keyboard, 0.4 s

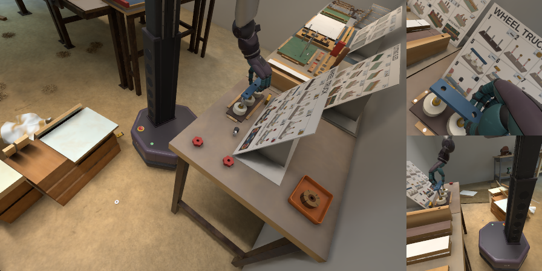R 304 477 673, 6 99 9, 89 -1 -45, 25, tips 15 28 124, 22 69 125, 4 67 124, -13 64 121, -28 66 109. Base. Camera 1412, 13 78 61, 99 -17 0

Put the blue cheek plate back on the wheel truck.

> a1 f8 x15
